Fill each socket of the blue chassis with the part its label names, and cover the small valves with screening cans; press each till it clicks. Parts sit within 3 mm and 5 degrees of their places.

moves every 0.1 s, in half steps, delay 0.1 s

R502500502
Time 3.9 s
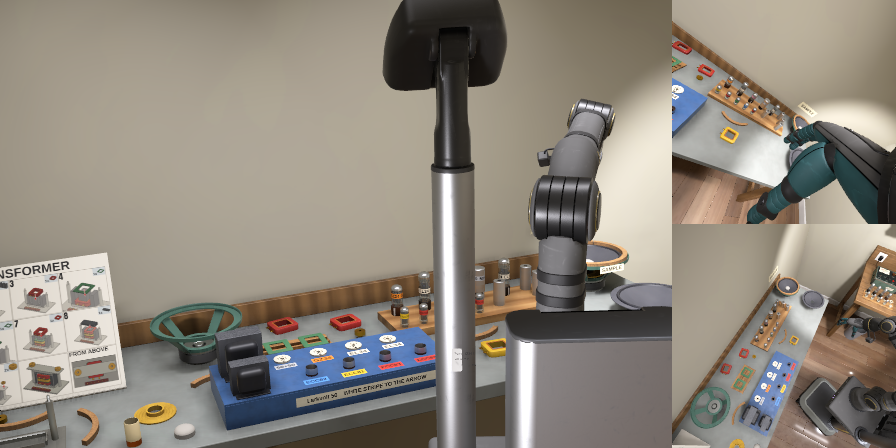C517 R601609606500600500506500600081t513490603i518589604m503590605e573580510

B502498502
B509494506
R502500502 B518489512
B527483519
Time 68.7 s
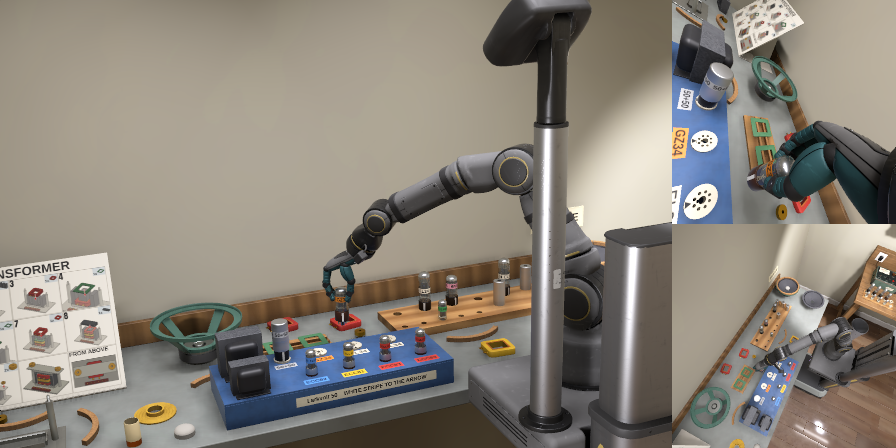C517 R490665655501600501413500550023t513519604i518554605m504556605e581589614

R439500406498472502500
R453512427500478500500
R473522456
R489526481
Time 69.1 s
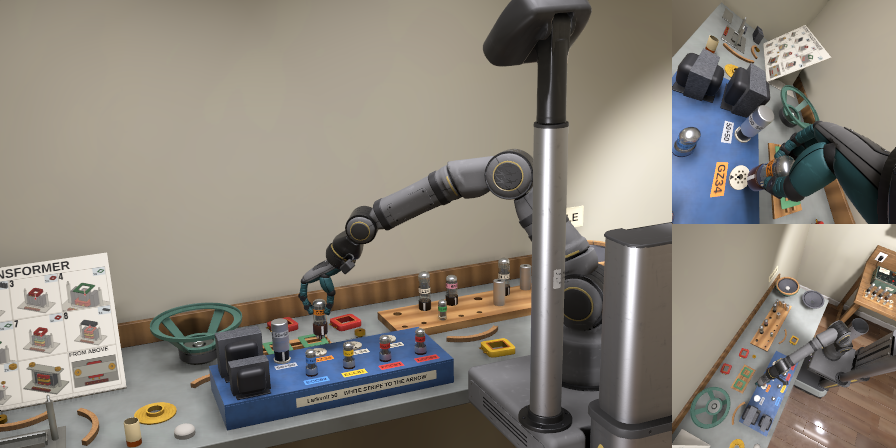C517 R479666638501600500406501533023t513519604i518554605m504556605e575591612

R500520498
R502512502498500502500
R502506502
hold
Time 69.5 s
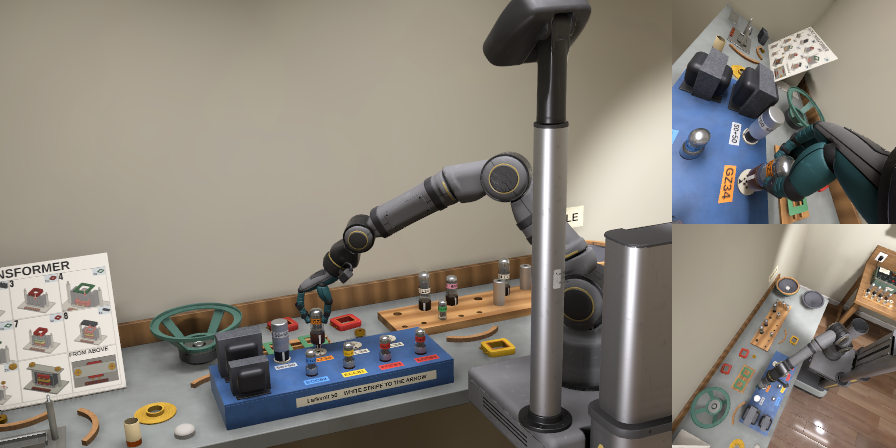C517 R479669638500600500406500533023t513519604i518554605m504556605e575592613

hold
hold
R500500500502500500500
R500502498504498498500
R500504498
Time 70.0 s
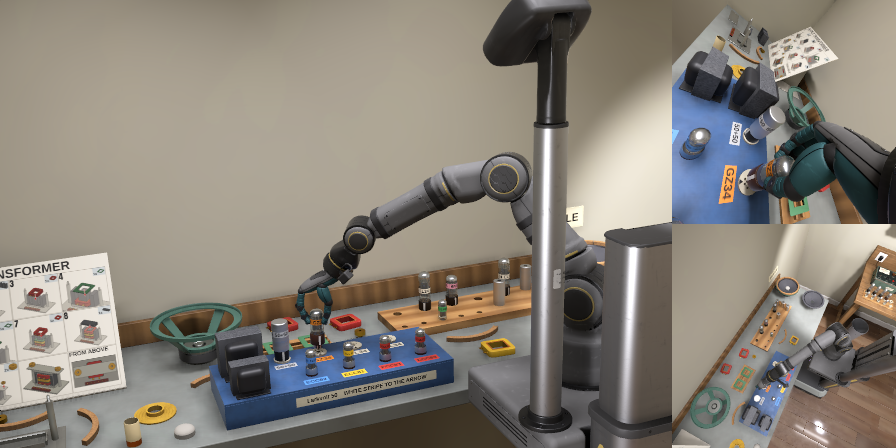C517 R479670638500600501406500533023t513519604i518554605m503556605e574592613

R502504500
R502506502
R502510502
R502516502
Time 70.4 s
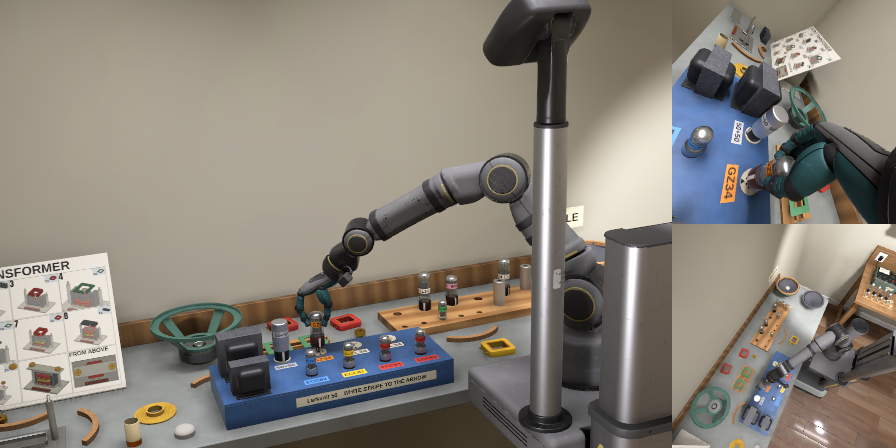C517 R479671637501600502405501532023t513519604i518554605m504556605e574592612

R502518502
R502512500
hold
hold
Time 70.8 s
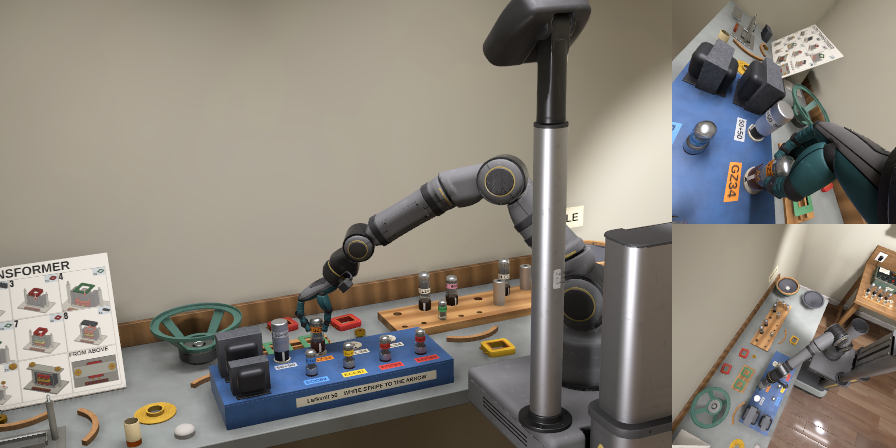C517 R479674637501600502405501532023t513519604i518554605m504556605e573593613

hold
R502502502t500504499i500497499m500498499
R502504502t500501500i500499500m500499500
Rt500499500i500501500m500501500
Rt500499500i500502500m500502500
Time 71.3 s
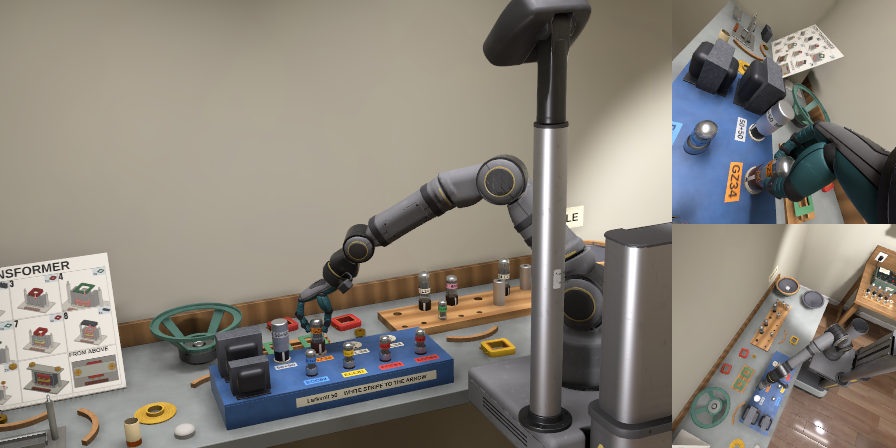C517 R479674637501600502405501532024t513518604i518555605m503556605e572593613

Rt500498500i500502500m500502500
R502494502t500498500i500503500m500503500
R502472502t500495500i500507500m500507500
R500448502498500502500t500496500i500508500
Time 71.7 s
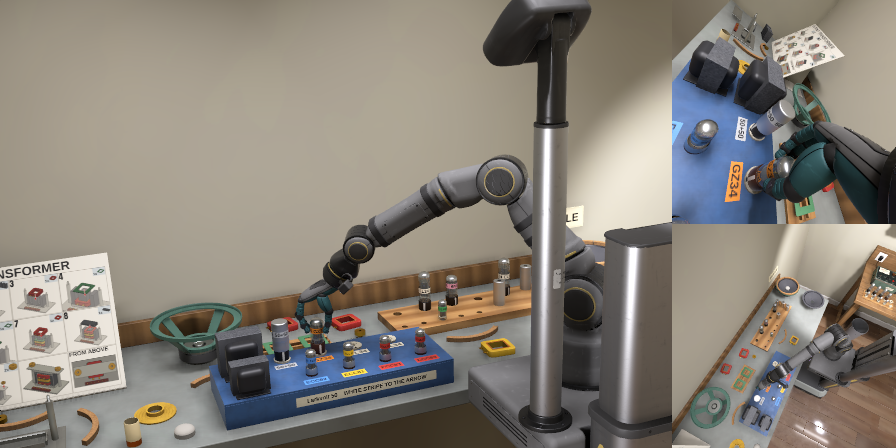C517 R479674637501600502405501532029t512517604i518558605m503559605e573593613

R492442505t500498500
R485452511498500502500
R475476514
R473494516
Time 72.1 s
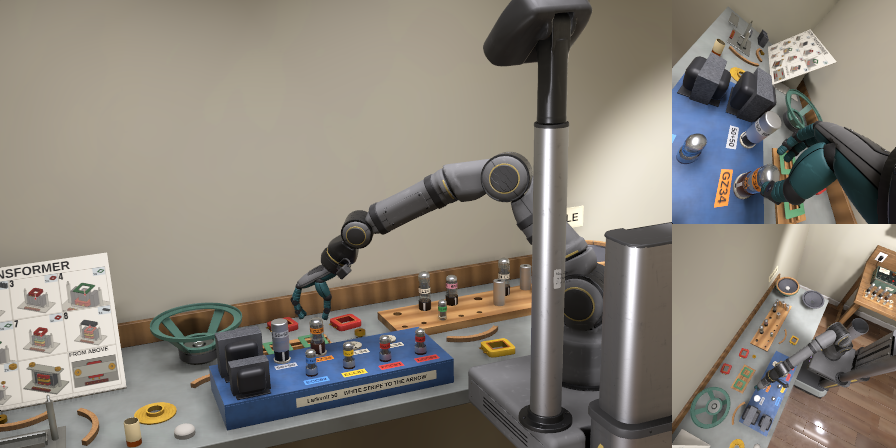C517 R477665638500600501405500532038t512514604i518565605m503565605e574592613

R481508511
R491518509
R498524504
R502530502
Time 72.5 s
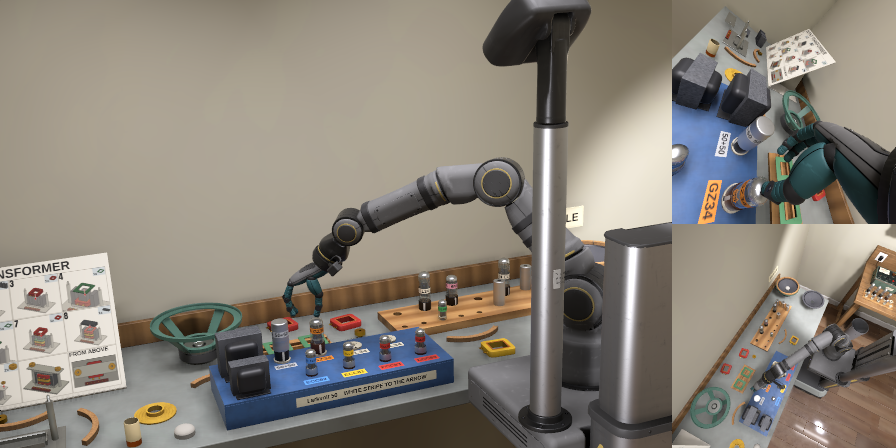C517 R473666640500600500405500532039t512513604i518565605m503565605e571595615

R502538502
R502546504t500502500
R502546502
Rt501502501
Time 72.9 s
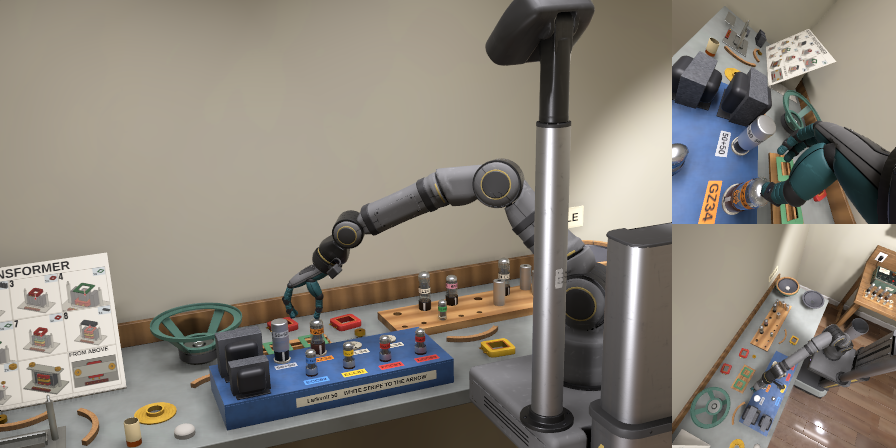C517 R473667640500600500405500532039t512513604i518565605m503565605e570595615

hold
hold
R502522504t502495502i500506500m500506500
R502500506t502493502i500507500m500507500
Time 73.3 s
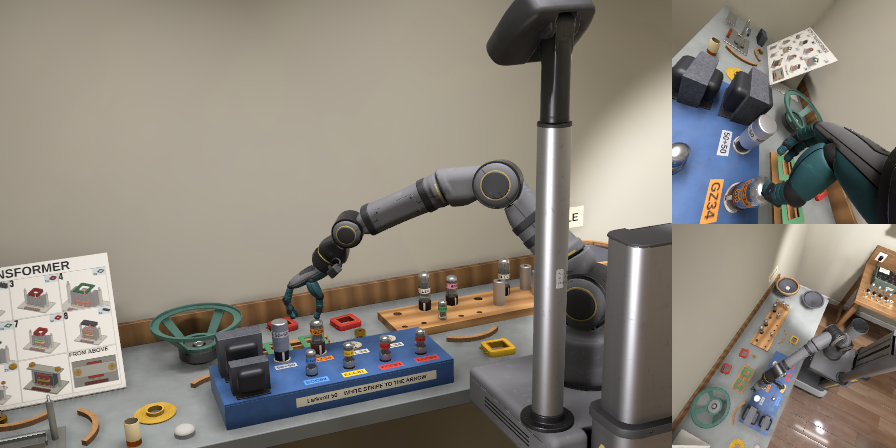C517 R473667640501600500405501532039t512514603i518565605m503565605e570596615

R509482513t502491502
R524466524502504504500t501490501
R550462549502508504500t500495500
R571474571500512502500t499500499
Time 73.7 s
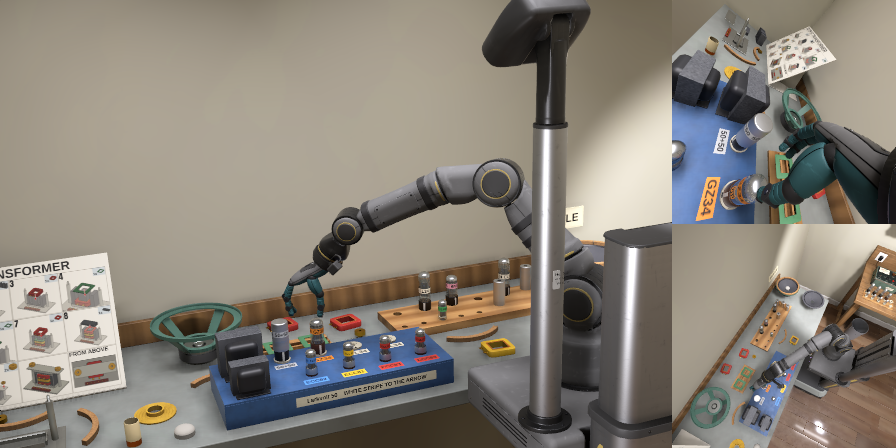C517 R475665642501600500406501533052t514506605i518571605m503571605e572594615

R584490586500516502500t499502499
R589496594500518500500
R591500596500520500500
R593500596500520500500
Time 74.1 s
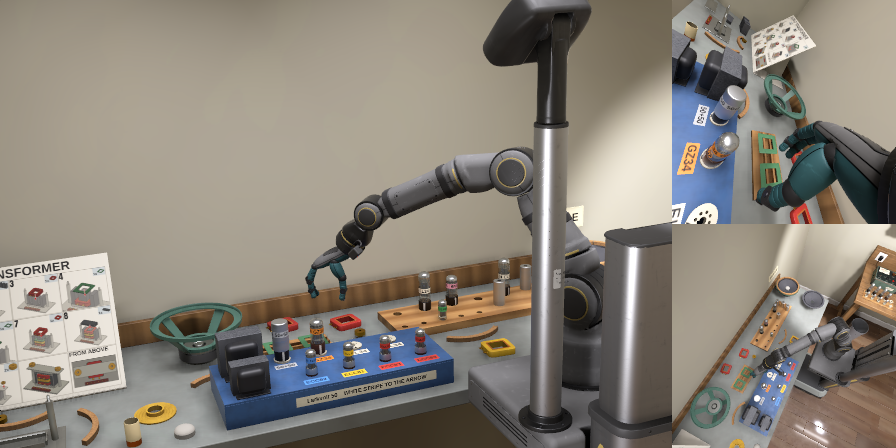C517 R490662657500600500409500542052t513507604i518572605m503571605e583589617

R593500596500522500500
R591500594500522500500
R591500594500522500500
R591500594500522500500
